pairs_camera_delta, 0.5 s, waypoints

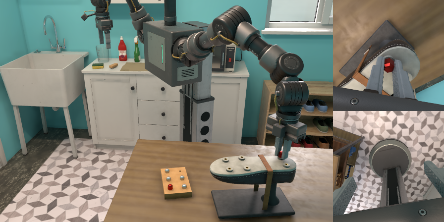R -306 -334 1517, 1 91 42, -44 -37 82, 110. L 371 137 984, 2 91 42, 57 34 -75, 15. Camera 726, -1 -91 -42

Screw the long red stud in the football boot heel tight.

R: position x=+0 y=+0 z=+0 rotation rx=+0.0 ry=+0.1 rz=+0.0 | L: position x=+1 y=+1 z=+0 rotation rx=+0.9 ry=+57.0 rz=+26.5 grip=-5
